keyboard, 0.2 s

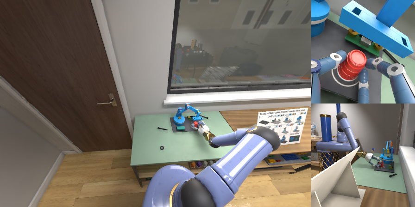R 385 772 583, -7 40 91, 100 1 8, 29, tips 0 -41 148, 10 6 146, -13 8 147. Base. Camera 1623, 0 66 75, 100 0 0

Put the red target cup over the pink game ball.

> f1 x15
